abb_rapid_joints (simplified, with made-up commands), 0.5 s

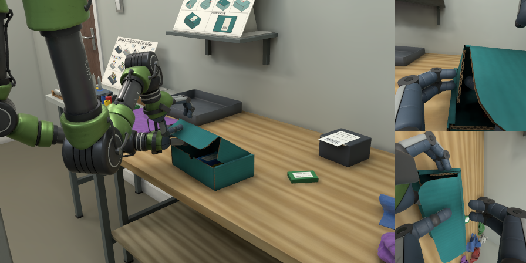R joints -42 4 111 -8 -106 40, 504 43 165, 79 0 -62, 62 0 79, 27, tips 0 -23 130, 12 22 131, -12 22 131. L joints -10 -16 88 114 -35 -28, 546 100 100, 100 -3 -4, -3 -100 0, 14, tips 0 16 129, 12 -15 130, -12 -15 131. Torso joints 676. Base. Camera -138 -955 575, 53 77 -35, 82 -58 -4
T_ROB_R: MoveAbsJ [-42.3,4.3,110.8,-8.4,-106.0,39.6], v10, fine, tool0;
T_ROB_R: g_MoveTo 27.4;
T_ROB_R: Set_thumb [0.0,-22.8,129.6];
T_ROB_R: Set_index [11.5,22.0,131.0];
T_ROB_R: Set_middle [-11.5,21.6,130.9];
T_ROB_L: MoveAbsJ [-9.9,-16.0,88.4,113.6,-35.4,-27.7], v10, fine, tool0;
T_ROB_L: g_MoveTo 13.6;
T_ROB_L: Set_thumb [0.0,15.7,129.0];
T_ROB_L: Set_index [11.5,-15.0,130.4];
T_ROB_L: Set_middle [-11.5,-15.1,130.6];
Set_torso [676.2];
Set_base [0.0,0.0,0.0];

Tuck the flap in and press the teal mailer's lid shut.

T_ROB_R: MoveAbsJ [-42.3,4.3,110.8,-8.5,-105.9,39.6], v10, fine, tool0;
T_ROB_R: g_MoveTo 28.6;
T_ROB_R: Set_thumb [0.0,-23.9,129.7];
T_ROB_R: Set_index [11.5,21.7,130.9];
T_ROB_R: Set_middle [-11.5,21.3,130.8];
T_ROB_L: MoveAbsJ [-10.6,-23.7,94.2,116.5,-35.6,-31.0], v100, fine, tool0;
T_ROB_L: g_MoveTo 13.8;
T_ROB_L: Set_thumb [0.0,16.0,129.2];
T_ROB_L: Set_index [11.5,-14.2,130.8];
T_ROB_L: Set_middle [-11.5,-14.7,130.1];
Set_base [-0.1,0.0,0.0];
